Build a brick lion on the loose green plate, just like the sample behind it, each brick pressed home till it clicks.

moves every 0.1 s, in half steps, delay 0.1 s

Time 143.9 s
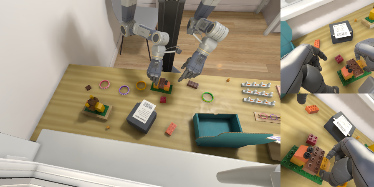C561 R511674367500600494471494404013t515528623i515567625m507545564r490543557l479542552e468645453 L541652362462592513533500594048t515496624i515410626m506456574r490460566l479461560e574644446

R498518499507502501500
R497518498514502498500
R498518499511500499500
hold
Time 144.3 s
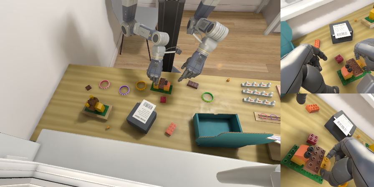C561 R511674367501600499471499404013t515529623i515568625m507545563r490543556l478542551e473646454 L541652362462592513533500595048t515496624i515410626m506456574r490460566l479461560e574644446

hold
R499508502
R499498502t504531487i506466486
R499498502t501511497i502487497
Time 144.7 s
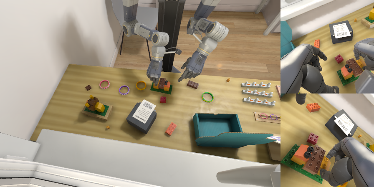C561 R511674367501600499471500404013t515529623i515568625m507545563r490543556l478542551e474646454 L541652362462592513533500595048t515496624i515410626m506456574r490460566l479461560e574644446

R500498503500500500500t500499500i500501500
Rt500499500i499502500
Rt500498500i500503500
R499500502t500497500i500504500
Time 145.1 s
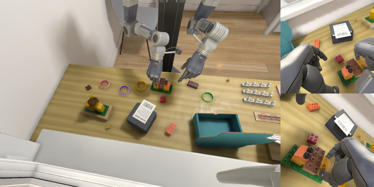C561 R511674367501600500471500404017t515526624i515571625m507545563r490543556l478542551e474646454 L541652362462592513533500594048t515496624i515410626m506456574r490460566l479461560e574644446

Rt500493500i500505500m500499505r500500503l500498504
Rt500495500i500503500m500499506r500499504l500499503
R502496501i500499500m500500506r500498507l501498506 L503498502
R507482501i500498500m499500506l501500503 L516484500
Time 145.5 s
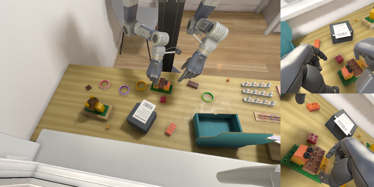C561 R511674367501600500471500404024t515520624i515575625m507544568r490542559l478540554e474646454 L541652362462592513533500594048t515496624i515410626m506456574r490460566l479461560e574644446

R514466501500496500500t500494500i500505500m499500505r500501503l500500503 L531468496
R533466500498486499500t500486501i500514501m500500502r500500502l500500502 L549450493
R546474500498476496500t500482500i500518500m500500502r500500502 L563438491
R547482499498468496500t500487500 L569432490
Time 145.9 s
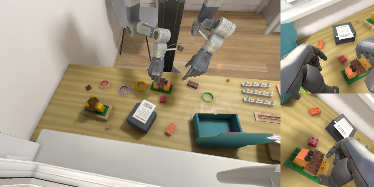C561 R516668367502600500478500402038t515510624i515584626m506544573r490541564l478540558e482646455 L549643360462592513533500595048t515496624i515410626m506456574r490460566l479461560e589646435

R542486498499466494500r500499501l501500501 L566434491
R541490499499466494500 L551446494
R538494500499466494500 L532464498
R538496500499466494500 L516482500
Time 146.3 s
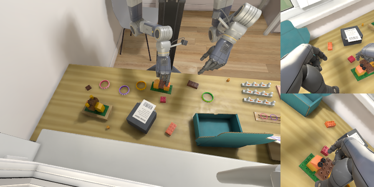C561 R526665366505600500504500400052t515501624i515593625m506544574r490540566l479540559e487646455 L562631358462592513533500595048t515496624i515410626m506456574r490460566l479461560e605642424

R538498500502466494500 L504494501
R540500501502464494500
R541500499499464494500e527496491
R541500499501466496500e531494486
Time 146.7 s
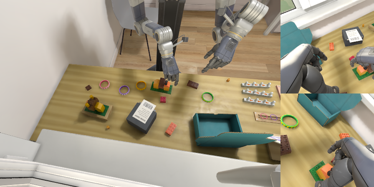C561 R535665366509600503530500405052t514501624i515593625m506544574r490540566l479540559e494645454 L564629358462592513533500595048t515496624i515410626m506456574r490460566l479461560e606642423

R540502498501466496500e546490487
R540504498502466494500e553488488
R541504499502466494500e551486484
R541504499502466497500e550482481
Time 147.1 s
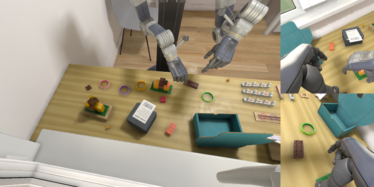C561 R544666365511599508554500416052t514501624i515593625m506544574r490540566l479540559e504642451 L564630358462592513533500595048t515496624i515410626m506456574r490460566l479461560e606642423

R540506498502466497500e553478478
R540508498504466495500e555476475
R538508500504466495500e555472472
R541508499502466497500e552470470
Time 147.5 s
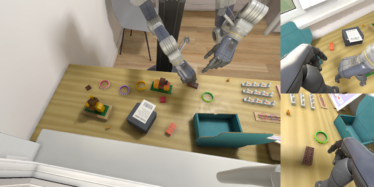C561 R553668365511598513574501432052t514501624i515593625m506544574r490540566l479540559e516637446 L564630358462592513533500595048t515496624i515410626m506456574r490460566l479461560e606642424

R541508499502466497500e548468469
R540508498502474497500e543468475
R536506500501486498500e535472484
R522502502500494500500e521484493
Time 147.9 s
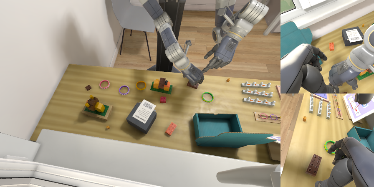C561 R563670364510598518587500450052t514501624i515593625m506544574r490540566l479540559e526630440 L564630358462592513533500595048t515496624i515410626m506456574r490460566l479461560e606642424

R506500502e507494498 L498498503
hold
hold
hold
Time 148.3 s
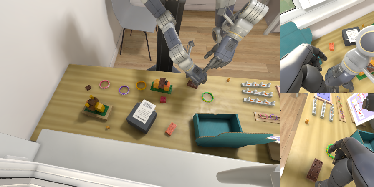C561 R564670364510598518587500451052t514501624i515593625m506544574r490540566l479540559e526629440 L564629358462592513533500594048t515496624i515410626m506456574r490460566l479461560e606642424

hold
L498500503
hold
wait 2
R501520506
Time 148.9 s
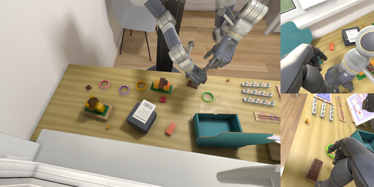C561 R564670364510598518587500451052t514501624i515593625m506544574r490540566l479540559e526629440 L564630358462592513533500594048t515496624i515410626m506456574r490460566l479461560e606642424

R503542510
R504552511500500497500
R504552511
R503544510
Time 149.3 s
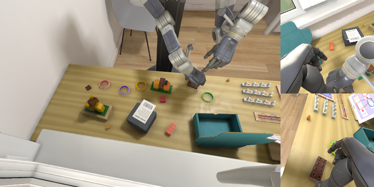C561 R565679366511598518587500451052t514501624i515593625m506544574r490540566l479540559e524632442 L564630358462592513533500595048t515496624i515410626m506456574r490460566l479461560e606642424

R502530507
R499516504
hold
hold
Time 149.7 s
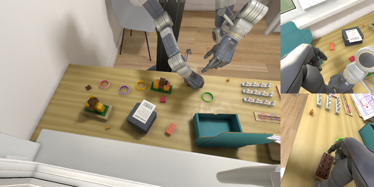C561 R566685367511598518587500451052t514501624i515593625m506544574r490540566l479540559e523632443 L564630358462592513533500595048t515496624i515410626m506456574r490460566l479461560e606642424

hold
Re492504497
Re484510495
R499498502e479514494
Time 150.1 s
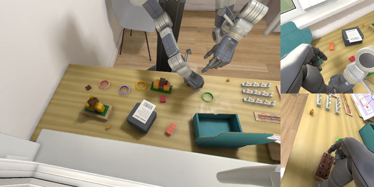C561 R566685367511598518587499451052t514501624i515593625m506544574r490540566l479540559e521633442 L564630358462592513533500595048t515496624i515410626m506456574r490460566l479461560e606642424

Rt500506500i500495500e479514494
R499498502500500500500i500494500 L498498503
R499498502t500506500i500494500
Rt500505500i500494500
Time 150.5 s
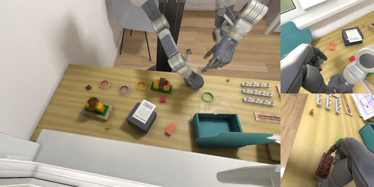C561 R566685366510598518587500452044t514506624i515587625m506544574r490540566l479540559e519635442 L563630358462592513533500594048t515496624i515410626m506456574r490460566l479461560e606642424

R498494503t500505500i500494500
R493480502t500505500i500494500
R489466501500502500500t501504500
R476460501500512500500t501509500i501491500m500500497r500501498l500500498
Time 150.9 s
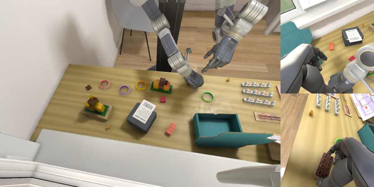C561 R565681366511598518587500451040t514508624i515584625m506544574r490540566l479540559e519635442 L563630358462592513533500594048t515496624i515410626m506456574r490460566l479461560e606642424

R463462502500524500500t501514499i501487499r500500497
R458470502500532500500m500500497r500500497l501500497e476516530
R459476501500536500500t500515499i501486499m500500497r500500497e474516530
R460480499500538500500m500500497r500500497l501500498
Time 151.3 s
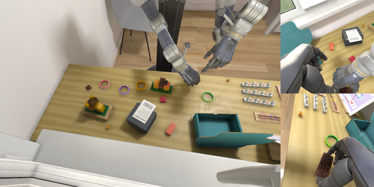C561 R556674366514598515574500433039t515509624i515583625m506544570r490540562l479540556e515638448 L563630358462592513533500594048t515496624i515410626m506456574r490460566l479461560e606642424

R462482500500536500500t501514499m500500497r500500497l500500498
R460484502500536500500
R459484501500536500500m500500497r500501497l500500498
R459484501502536501500
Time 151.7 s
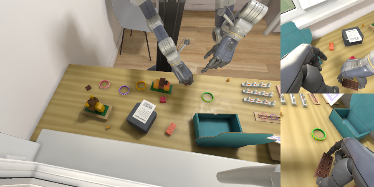C561 R548670366518598510552499415039t515509624i515583625m506544567r490540559l479540554e510640455 L563630358462592513533500594048t515496624i515410626m506456574r490460566l479461560e606642424

R459484501502536501500m500500497r500501498l500501498e478506521
R460484502500536500500e478506521
R460484502500536500500m500501498r499501499
R460484502500536500500
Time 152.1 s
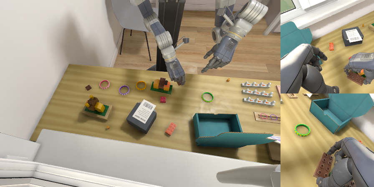C561 R540667365520598506530500405039t515509624i515583625m506544564r490541557l479541552e506641458 L563630358462592513533500595048t515496624i515410626m506456574r490460566l479461560e606642424

R460484502500536500500r500501499l500501499
R460486502500536500500
R460486502500536500500
R459486501500536503500
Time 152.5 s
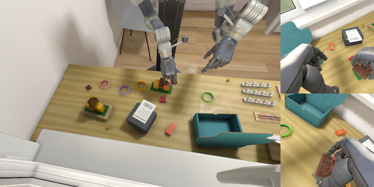C561 R531664365522598500499500400039t515509624i515583625m506545563r490542556l478542551e508639464 L563630358462592513533500594048t515496624i515410626m506456574r490460566l479461560e606642424

R458488502500534503500
R453492501500532500500e501498508
R452496500500528500500e493502505
R460510499500518500500e492502504
